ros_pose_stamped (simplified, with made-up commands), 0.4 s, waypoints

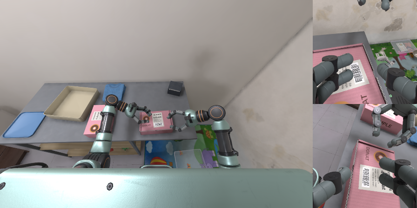R 381 -79 222, 7 82 -57, 89 20 40, 36, tips 0 -27 146, 12 26 147, -12 26 147. L 429 60 182, -19 -88 -44, -98 22 0, 30, tips 0 24 145, 12 -23 147, -12 -23 146. Base. Head 0 55. Camera 121 11 771, 57 -1 -82, 0 -100 1
right_pose: {position: {x: 0.3814, y: -0.0788, z: 0.2217}, orientation: {x: -0.482, y: -0.742, z: -0.412, w: 0.218}}
right_gripper: {position: 0.0357}
right_thumb: {thumb_x: 0.0000, thumb_y: -0.0268, thumb_z: 0.1458}
right_index: {index_x: 0.0115, index_y: 0.0262, index_z: 0.1467}
right_middle: {middle_x: -0.0115, middle_y: 0.0258, middle_z: 0.1467}
left_pose: {position: {x: 0.4287, y: 0.0603, z: 0.1823}, orientation: {x: 0.531, y: -0.662, z: 0.332, w: 0.412}}
left_gripper: {position: 0.0301}
left_thumb: {thumb_x: 0.0000, thumb_y: 0.0245, thumb_z: 0.1454}
left_index: {index_x: 0.0115, index_y: -0.0228, index_z: 0.1466}
left_middle: {middle_x: -0.0115, middle_y: -0.0226, middle_z: 0.1464}
base: {forward: 0.0000, left: 0.0000, turn_left: 0.000}
head: {pan: 0.001, tilt: 0.960}

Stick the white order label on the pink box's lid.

finished: true
